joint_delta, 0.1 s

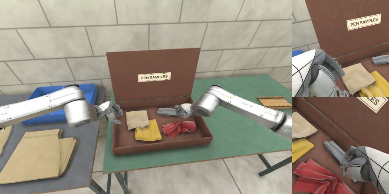R joints 30 62 -39 109 -133 64 -139, 551 -270 901, -10 2 -100, 99 12 -9, 0, tips 28 92 109, 25 101 116, 5 91 120, -15 85 115. L joints 54 57 -59 121 -138 60 -91, 540 74 994, 0 -44 -90, -100 0 0, 35, tips 14 -25 134, 25 -76 135, 7 -76 135, -11 -44 72. Torso joints 805. Base. Camera 135 -10 1510, 72 -9 -69, -12 -99 0

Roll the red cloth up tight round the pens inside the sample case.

R477524495524505455464500t500500500i500492498m500500500r500501500 L500500500500500501500500t500500500i501500500r500500499 B500500500
